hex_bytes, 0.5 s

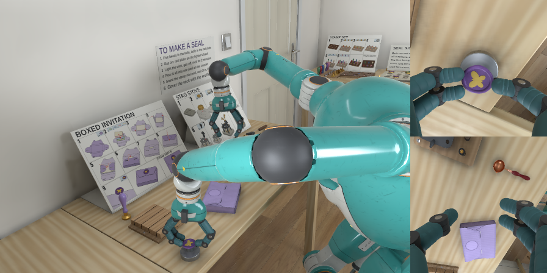R 56 437 1115, 9 100 -3, 97 -10 -23, 51, tips 0 -35 146, 12 34 146, -12 33 146. L -81 572 668, -7 100 2, 97 7 -24, 29, tips 0 23 129, 12 -24 130, -12 -23 130. Base. Camera 607, -3 37 93, 100 7 0

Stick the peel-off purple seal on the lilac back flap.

80080080080080080097480080080080080080080080080081B7F872B800800800E3180080080080080D7FB80080D804800800800
